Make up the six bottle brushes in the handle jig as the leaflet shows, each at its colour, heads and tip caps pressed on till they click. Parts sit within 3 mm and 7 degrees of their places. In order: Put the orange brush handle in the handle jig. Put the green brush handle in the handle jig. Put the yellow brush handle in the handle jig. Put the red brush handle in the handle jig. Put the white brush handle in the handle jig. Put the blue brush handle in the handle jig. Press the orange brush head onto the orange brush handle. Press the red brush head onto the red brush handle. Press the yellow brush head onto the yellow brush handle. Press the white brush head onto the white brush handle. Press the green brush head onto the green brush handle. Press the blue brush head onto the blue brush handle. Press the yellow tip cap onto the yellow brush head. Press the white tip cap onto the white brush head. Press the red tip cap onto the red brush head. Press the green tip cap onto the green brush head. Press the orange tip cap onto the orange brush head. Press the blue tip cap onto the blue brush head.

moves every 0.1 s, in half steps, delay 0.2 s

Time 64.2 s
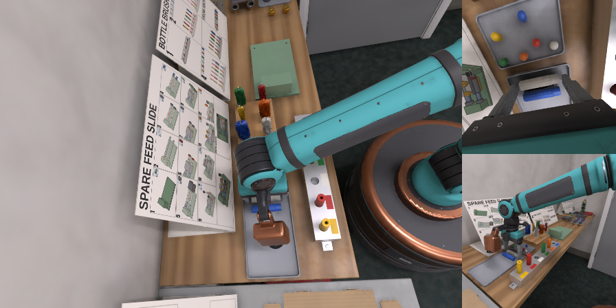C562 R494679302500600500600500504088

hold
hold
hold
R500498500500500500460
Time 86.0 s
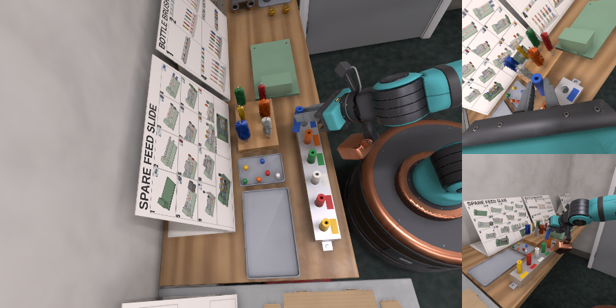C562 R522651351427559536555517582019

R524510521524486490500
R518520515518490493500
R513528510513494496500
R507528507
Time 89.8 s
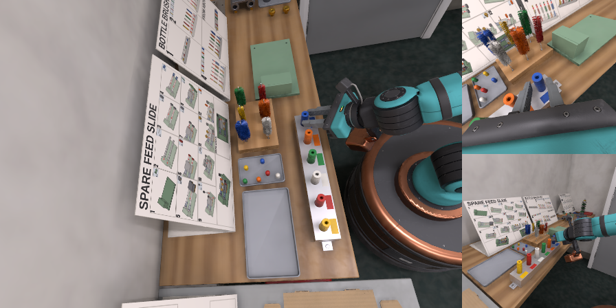C562 R528664354428557538546499589029

R525460486497502497500
R514464489491502492500
R500470494487504487500
R487476499484504482500
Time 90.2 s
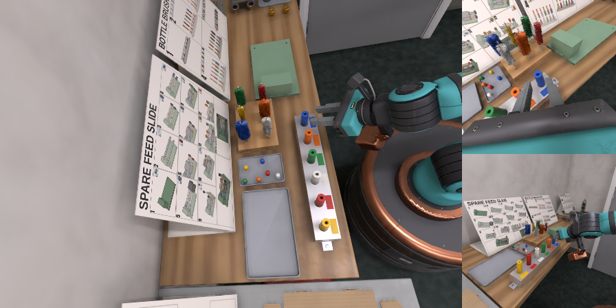C562 R532658352429560537547501588029

R472478503480506475500
R459478507472508466500
R442476510464512456500
R429474512459514448500
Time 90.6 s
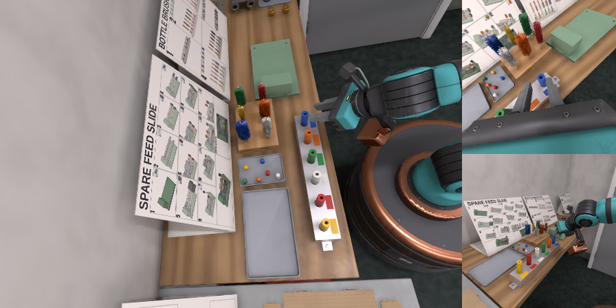C562 R528655352439572533550503586029

R421472512457516441500
R419470513456518439500
R427470512463518444500
R438472512469516449500
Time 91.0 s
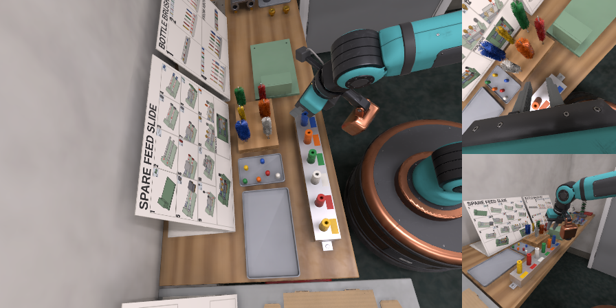C562 R514650354473595514561505579029

R452478509476512459500
R463482509483510469500
R477488506489506480500
hold
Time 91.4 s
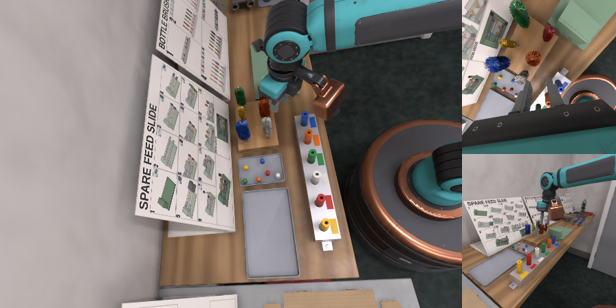C562 R506646355495600502567502575029

R499496501499502496500
hold
hold
hold
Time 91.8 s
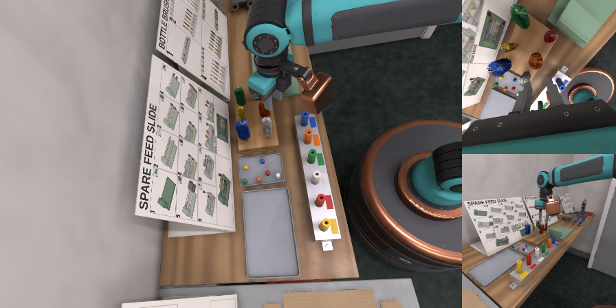C562 R504646356500600500568500573029

hold
hold
R503498497
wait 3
R501498499500500500516
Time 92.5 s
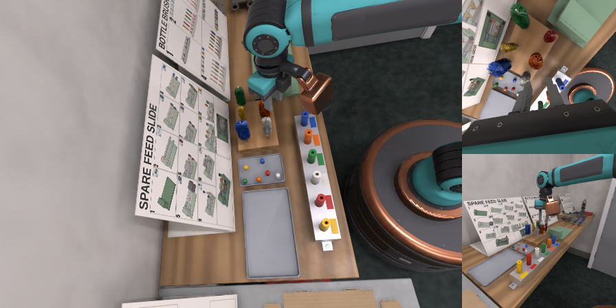C562 R504646356500600500568500573029

hold
hold
hold
R501498501
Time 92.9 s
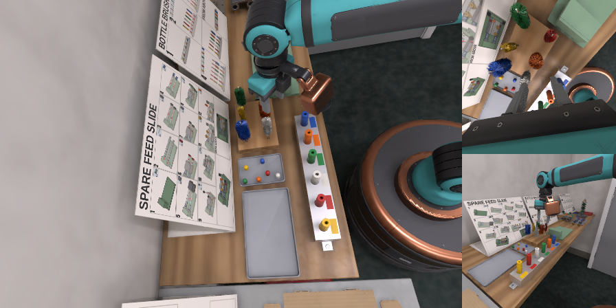C562 R504646356500600500568500573045

R490504513
R477508523
R469514531
R470516530
R479524521
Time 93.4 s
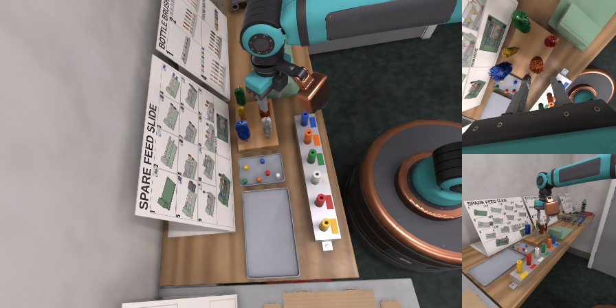C562 R500648359500600500568500573045

R489534511
R496550504
R501558501
R503560500
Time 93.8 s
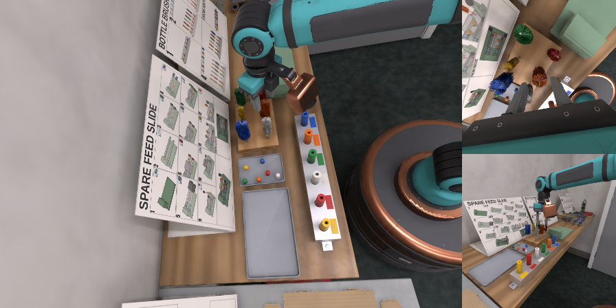C562 R498653362500600500568500573045

R503554497
R503544497
R501532499
R503518500
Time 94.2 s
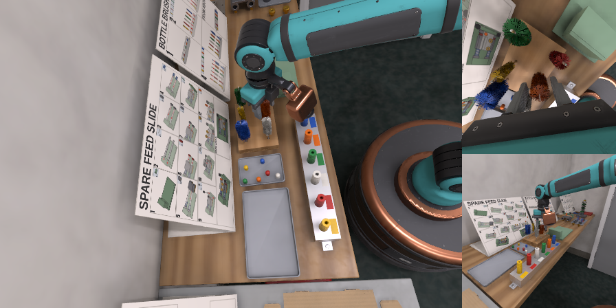C562 R498663362500600500568500573045

hold
hold
hold
R501496499500500500460
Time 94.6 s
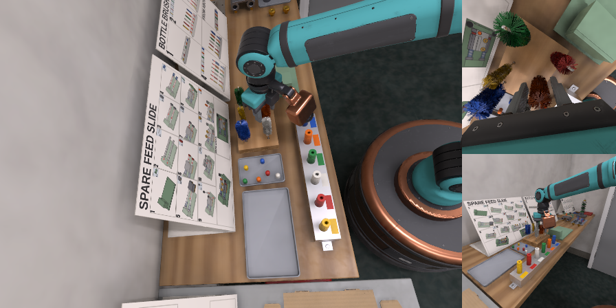C562 R498666362500600500568500573045

R501496499500500500460
R501498499500500500468
hold
R503492497
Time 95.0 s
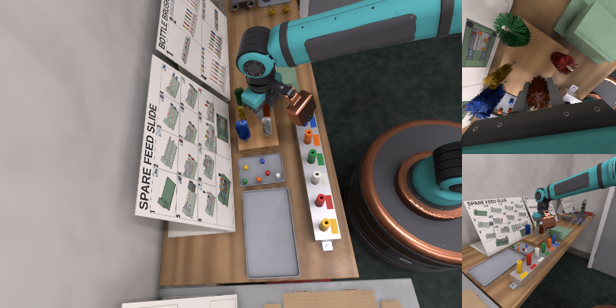C562 R498666362500600500568500573031

R504474499
R503452500
R503434500
R503428497
R508430491
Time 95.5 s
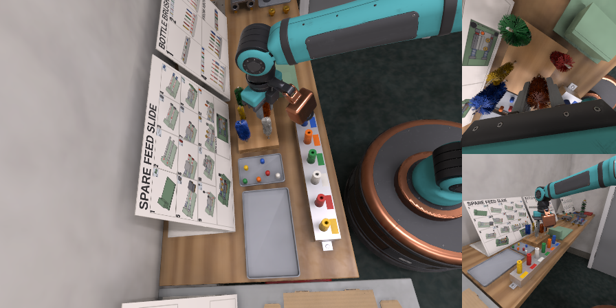C562 R498660362500600500568500573031

R520438486
R537446474501500501500
R552450462
R572452445
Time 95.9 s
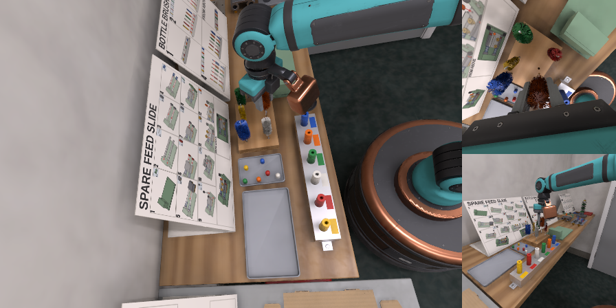C562 R499650360500600500568500573031

R586452433
R589458433501500501500
R582468440
R566478450
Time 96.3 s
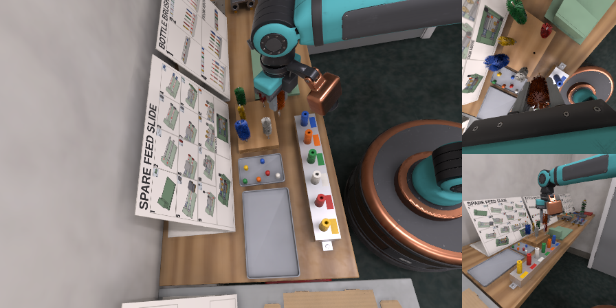C562 R511642351499600501568500573031

R554488460
R542498469
R537510474499500501500
R525522483
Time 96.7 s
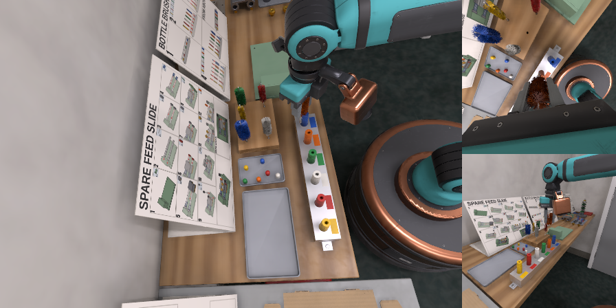C562 R522639343499600502568500573031

R516528490
R507522496500500500500
hold
hold
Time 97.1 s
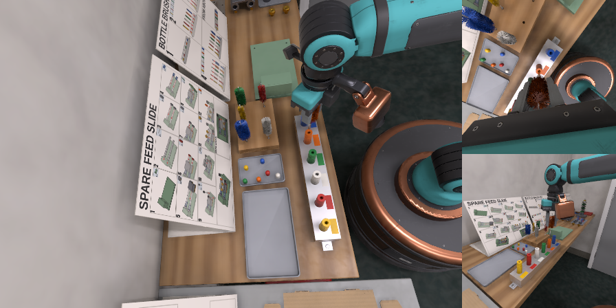C562 R526643340499600501568500573031

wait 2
R500500500
R500504500501500499500
R500508500
R500512500
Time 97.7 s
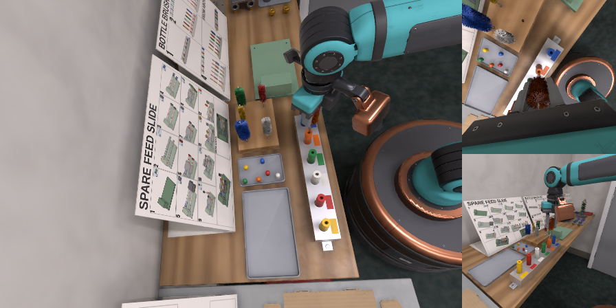C562 R526644340499600502568500573031

R501512501
R503512500
R503512500
R501512499
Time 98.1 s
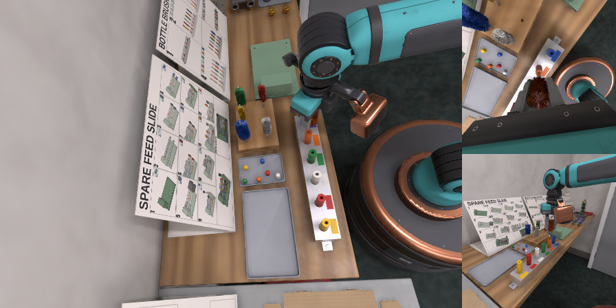C562 R526647340499600502568499573031

R501512499
R501514499
R503516500
R503516500
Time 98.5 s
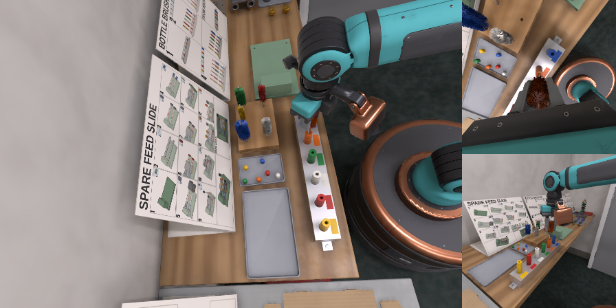C562 R526649340499600502568499573031

R503520500
R501522499
R500526500
R503522500
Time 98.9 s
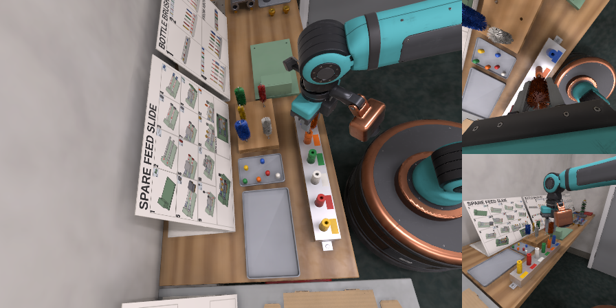C562 R526650340499600502568499573031

hold
R501498501500500500500
hold
hold
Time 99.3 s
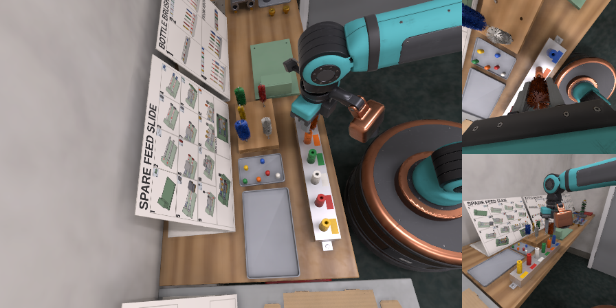C562 R526650340499600502568499573031

hold
hold
hold
R503500500500500500514
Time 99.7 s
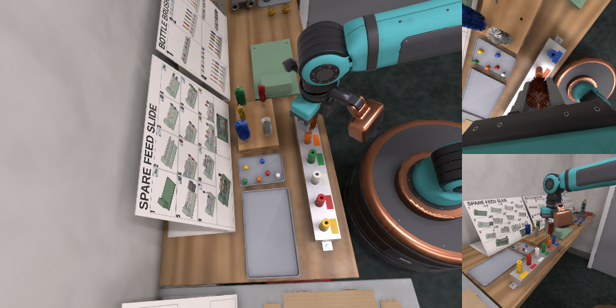C562 R526650340499600502568499573031

hold
hold
hold
R501490499
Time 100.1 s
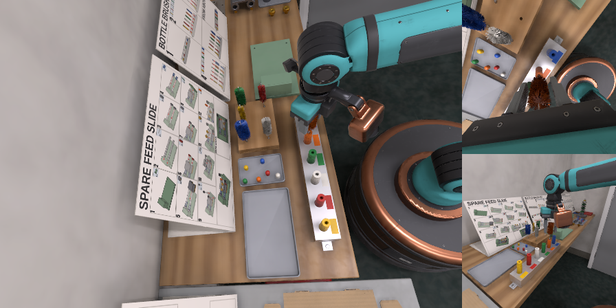C562 R526650340499600502568499573045

R501472499
R501452499
R503436500
R503428500
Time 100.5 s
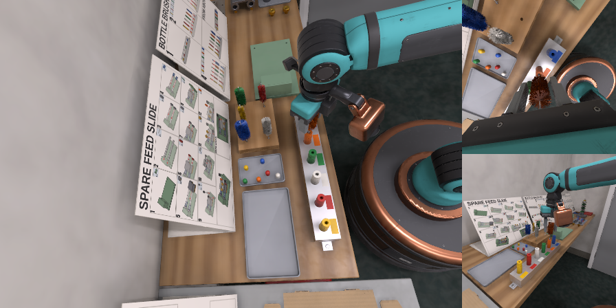C562 R526647340499600502568499573045

R501434501
R499444504
R492462514
R482476527
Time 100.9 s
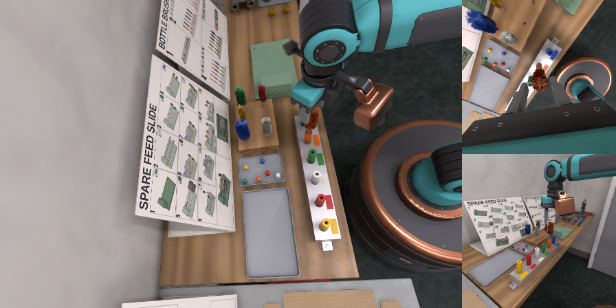C562 R526636340499600502568499573045

R470492541499500499500
R461506554
R448522570
R437532584
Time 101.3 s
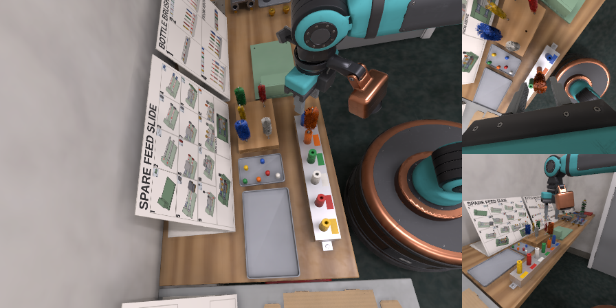C562 R521634346500600501568500573045

R430540594500500500500
R428542595
R437538587500500500500
R447532574
